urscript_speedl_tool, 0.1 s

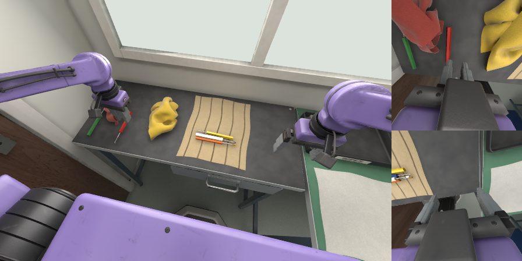R 292 435 200, 0 100 0, 98 0 -22, 94. L -267 481 358, 0 100 0, 96 0 -27, 24. Base. Head 12 58. Camera 1358, 0 85 53, 100 0 0

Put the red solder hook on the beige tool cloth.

speedl(in_tool([0.000, 0.000, 0.000, 0.00, 0.00, 0.00]), a=5) # right
rq_move(0) # right
speedl(in_tool([0.020, 0.010, 0.002, 0.00, 0.00, 0.00]), a=5) # left
rq_move(191) # left
set_base([0.000, 0.000, 0.00])
set_head([0.00, 0.00])
